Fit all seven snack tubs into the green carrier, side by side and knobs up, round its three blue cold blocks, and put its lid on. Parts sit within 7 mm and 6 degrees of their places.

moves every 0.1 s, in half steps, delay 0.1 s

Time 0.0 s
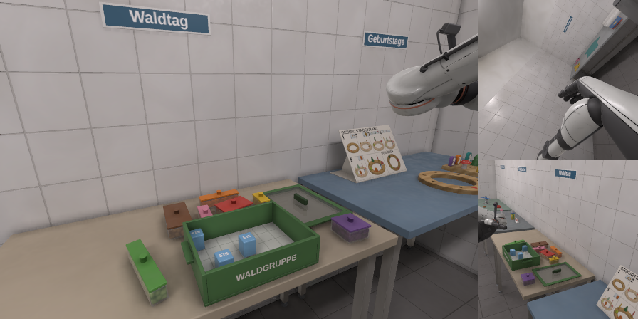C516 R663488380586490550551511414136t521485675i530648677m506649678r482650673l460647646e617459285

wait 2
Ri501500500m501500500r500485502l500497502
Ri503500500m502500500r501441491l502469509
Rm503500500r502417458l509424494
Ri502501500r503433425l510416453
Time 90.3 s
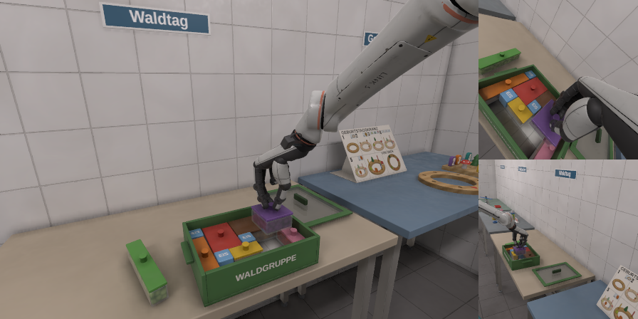C516 R520570401501600499434501575010t522549676i534579678m509582677r486560580l469559572e569463289

R497516499498504496500t504521494i497489496
R501526497
R503530497
R502528499
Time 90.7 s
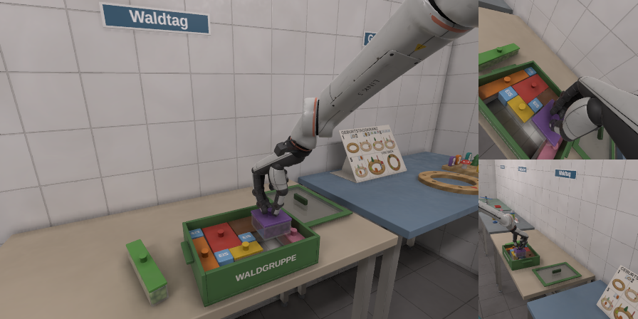C516 R520576401503600498435503576010t523549676i534579678m509582677r486560580l469559572e568464291

R502528499
R501530497
R501530497
R500530500
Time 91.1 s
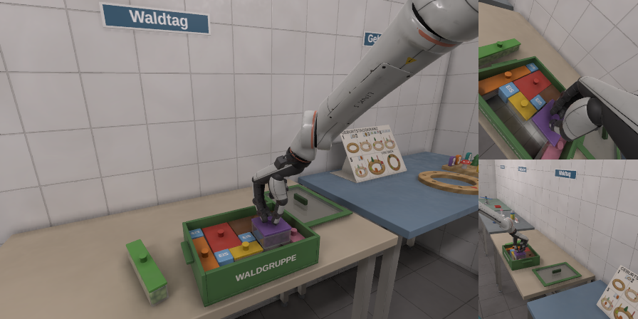C516 R520582401503600498435503576010t523549676i534579678m509582677r486560580l469559572e567465294

R501534502
R501534502
R500530500
R502524499
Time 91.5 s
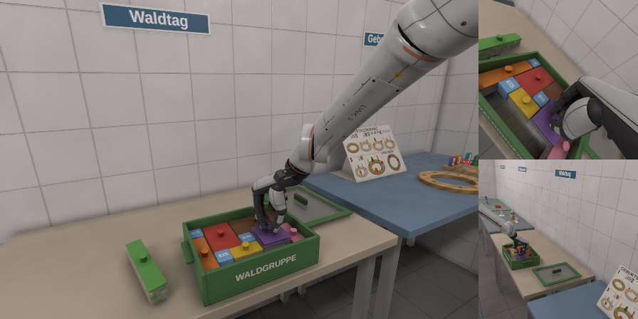C516 R519590401503600498435503576010t523549676i534579678m509582677r486560580l469559572e566467299

R502514499
Rt502521493
R501500497
hold
hold
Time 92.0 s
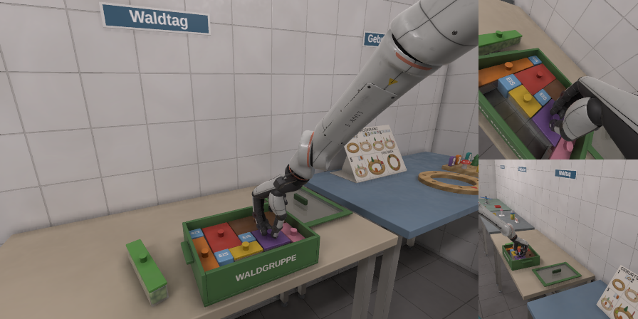C516 R519592402503600498435503576010t522549676i534579678m509582677r486560580l469559572e566467300

Rt501511497i499494498m500495498
R501498497t501500500i500499500m500499500
Rt500499500i500501500m500501500
R501496497t500499500i500502500m500501500
Rt500499500i499502500m500502500
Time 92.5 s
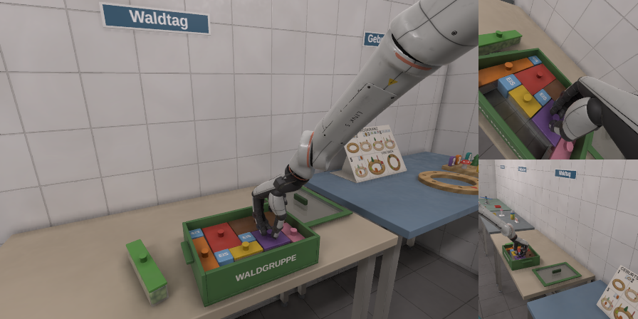C516 R519592402503600498435503576014t522547677i534581678m509583678r486560580l469559572e566467300

R501492497t500498500i499503500m500502500
R501480497t500492500i500513500m500509500r500500504l501498504
R497466497i500512499m500509499r500498505l500498504
R473456492t499496500i500507500m500506500r500496506l501497505
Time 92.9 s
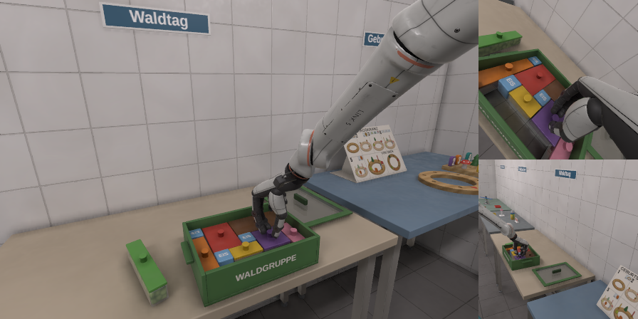C516 R519590401503600498435503576027t522542677i534590678m509590678r486560582l469558575e566466298

R441456483500498500500i500501500m500501500r500498507l501498507
R414468475500496500500i500499500r500499506
R402480472500494500500r500501505l500501504
R397488471501494502500r500500503l500500502
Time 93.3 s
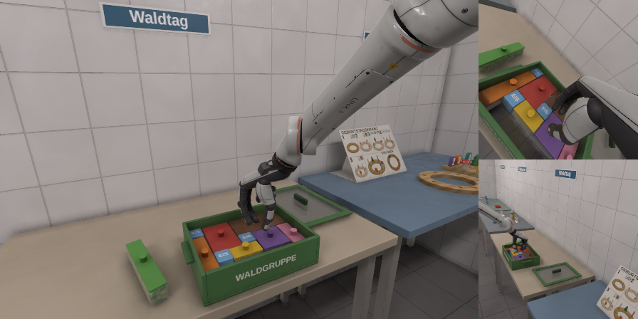C516 R505582398503600499434503575032t521540677i534593678m509593678r486557591l470555582e562466295

R394490470501494502500r500500503l500500502
R399494471501496502500
R394496470502496504500
R396496470502494504500
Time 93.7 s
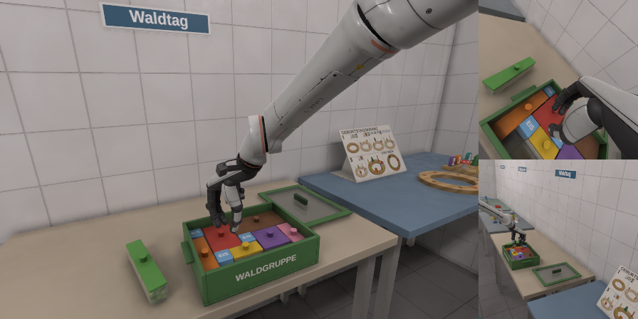C516 R482581392503600499431503572032t521540677i534593678m509593678r486557594l469555584e555467295

R396498470502494504500l501500500
R397500471502494504500
R395502472
R395504472501494502500
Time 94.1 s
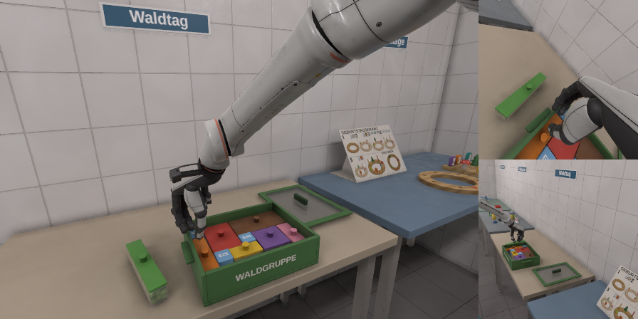C516 R459581385502600500428501569032t521540677i534593678m509593678r486557594l470555584e545471297

R401508470502494504500
R410516472502496504500
R424520478502496504500
R451522486
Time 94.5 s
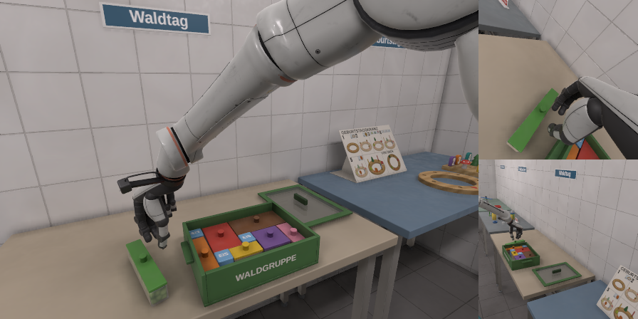C516 R438584379501600500425501567032t521540677i534593678m509593678r486557594l470555584e535478299

R478522494
R497512499
hold
hold
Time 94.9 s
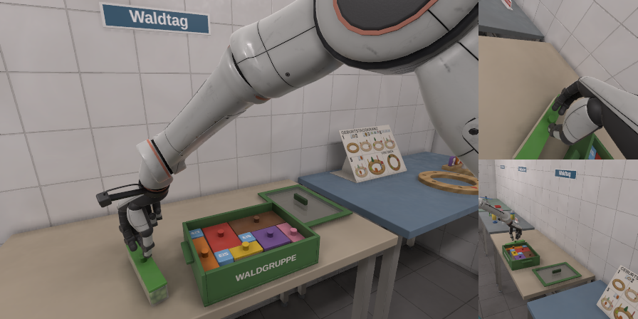C516 R433588378501600500425500566032t521540677i534593678m509593678r486557594l470555584e532479300

hold
R501508502t500503500i500497500m500497500
R497518503t500506500i500495500m500495500
R499526503498500501500i500495500m500495500
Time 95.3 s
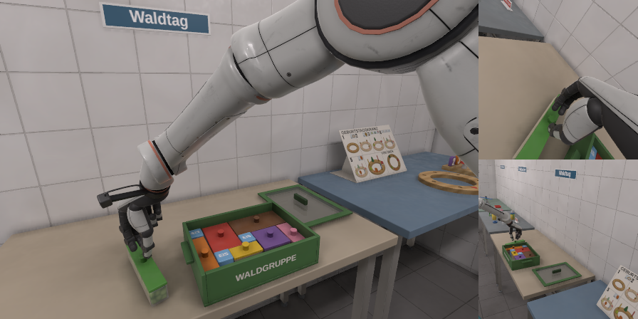C516 R432589378500600500425500566028t521542677i534591678m509591678r486557594l470555584e531481301

R502524499t500505500i500495500m500495500
R504516498t500505500i500495500m500495500
R502508499t500505500i500495500m500495500
Rt500502500i500495500m500495500
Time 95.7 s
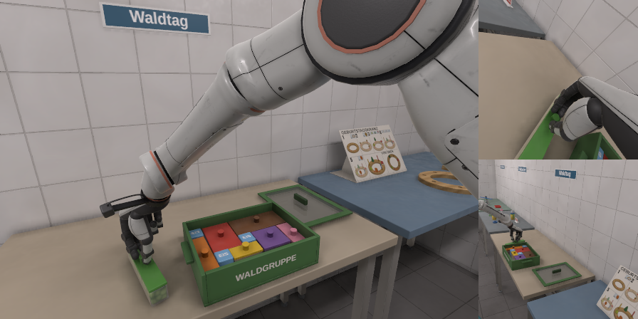C516 R432594379500600499425500566015t521548677i534585678m509585678r486557594l470555584e530482302

Rt500500499i500495500m499500500
Rt500503499i500499499m500499499
Rt501512497i499496498m500495498r500500498l500500498
Rt502520494i498493497m500492496r500500496l501500496
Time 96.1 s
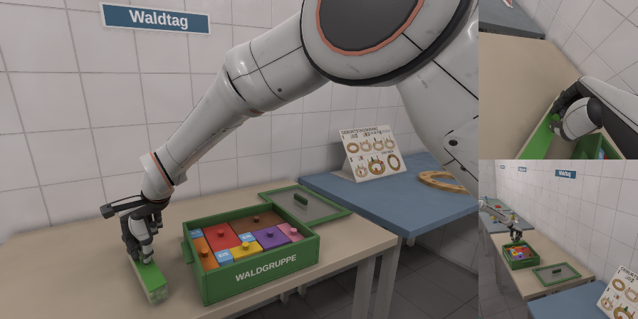C516 R432594379500600500425500566013t521549677i534582678m509583678r486557594l470555584e530482302

Rr500500496
Rt501516495m499492497r500500496l501501496
Rr500500496l501501496
Rr500500496
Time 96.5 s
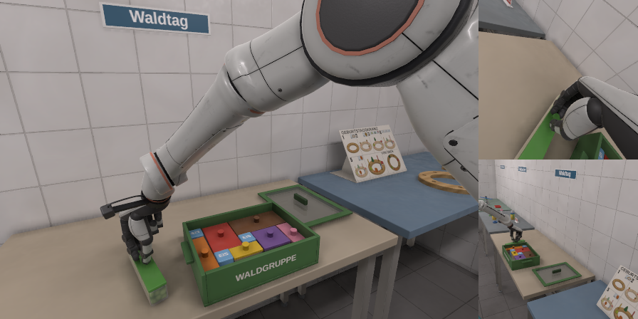C516 R432594379500600500425500566011t521550676i533582678m509583678r486557588l470556579e530482302

Rr500501496l500501497
R504496498r499501496l500501497
R504482498
R504464498r499501496l500501497
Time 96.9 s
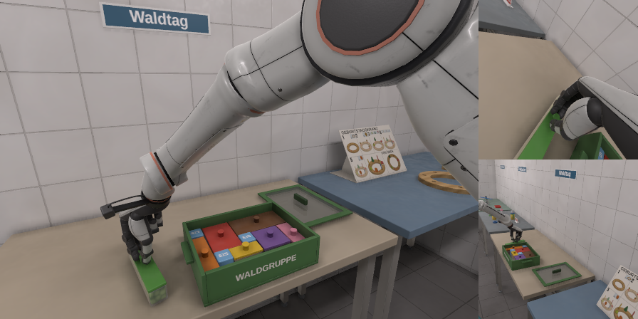C516 R432594379500600499425501566011t521550676i533582678m509583678r486558583l470558575e531482302

R506436500503504501500t502517495i499492497
R513418501500508500500t502519494i499491497m500490496r500502498l500501498
R528410499500518500500t502521493i498490497m500489495r500502499l500501499
R544414501500528500500t502522493r500502499
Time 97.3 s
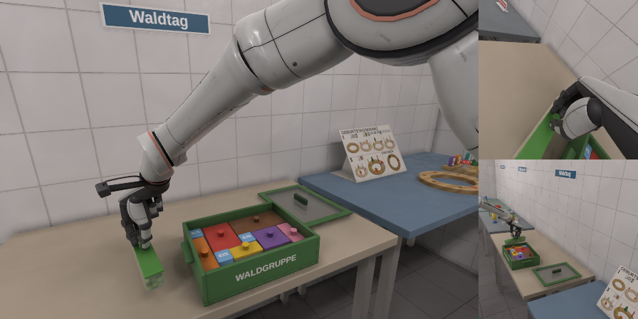C516 R435579379499600500430500571010t522551676i534581678m509583678r486559580l469559572e536476297

R554432499499534498500r499502499
R558454500499536498500i498489496
R558474500501536497500
R558484500501538497500
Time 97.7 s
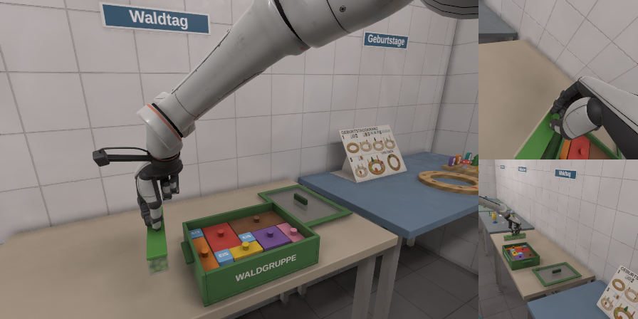C516 R446568379499600500450499587010t522551677i534581678m509583678r485561579l469559572e543470291

R558490498501538497500
R558494498501536497500
R558498498500536496500
R558498500498538496500
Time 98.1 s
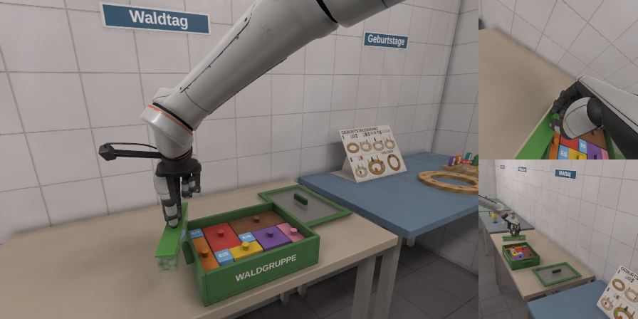C516 R458567379499600500476499597010t522551677i534581678m509583678r485561579l469559572e547467287

R558498500499538498500
R558498500501538497500
R559498497500538496500
R558500498498536496500
